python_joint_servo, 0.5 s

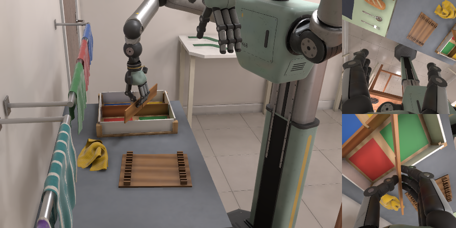R joints 107 59 -124 111 -70 5 7, 455 -338 151, -6 4 -100, -67 74 7, 0, tips 0 -8 143, 23 9 146, 0 9 146, -23 9 146. L joints 164 25 -134 103 -77 61 -121, 444 195 552, 0 0 -100, 0 -100 0, 126, tips 0 76 145, 23 -74 147, 0 -74 147, -23 -74 147. Torso joints 805. Base. Camera 993 1001 800, -42 -79 -44, -89 45 3
right.servo_j([1.863, 1.030, -2.156, 1.929, -1.217, 0.091, 0.128])
right.gripper.move(0.000)
right.move_thumb(0.000, -0.008, 0.143)
right.move_index(0.023, 0.009, 0.146)
right.move_middle(0.000, 0.009, 0.146)
right.move_ring(-0.023, 0.009, 0.146)
left.servo_j([2.861, 0.430, -2.334, 1.806, -1.347, 1.059, -2.111])
left.gripper.move(0.126)
left.move_thumb(0.000, 0.076, 0.145)
left.move_index(0.023, -0.074, 0.147)
left.move_middle(0.000, -0.074, 0.147)
left.move_ring(-0.023, -0.074, 0.147)
torso.move(0.805)
base.move(0.000, 0.000, 0.000)

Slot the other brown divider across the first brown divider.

right.servo_j([1.912, 1.151, -2.211, 1.883, -1.270, 0.104, -0.403])
right.move_thumb(0.000, 0.016, 0.128)
right.move_index(0.023, -0.008, 0.137)
right.move_middle(0.000, -0.008, 0.137)
right.move_ring(-0.023, -0.007, 0.138)
